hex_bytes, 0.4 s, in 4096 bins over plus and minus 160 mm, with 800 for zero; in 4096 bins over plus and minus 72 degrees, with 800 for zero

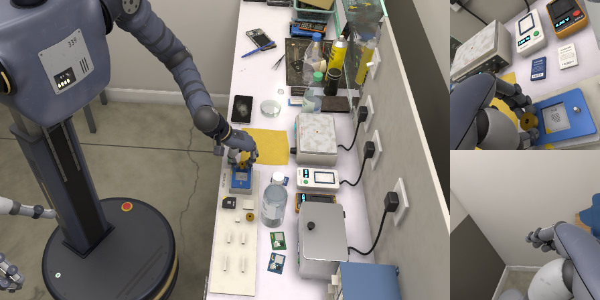R -290 597 350, 83 54 -13, -13 -3 -99, 96, tips 15 -12 123, 21 106 124, 4 106 125, -13 107 122, -28 104 102. L 58 1039 893, 0 100 0, -98 0 -17, 17, tips 15 -31 124, 24 -62 125, 7 -63 125, -10 -40 63, -21 -39 56. Base. Camera 1097, 0 74 68, 100 -1 0

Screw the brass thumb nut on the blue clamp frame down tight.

8008008008008008000008008008008008008008008008008008008008008008008068018038047FCD65FBB7FD7B57E87F481C7F57F481E7F58018007DA7FE8007DD800800800
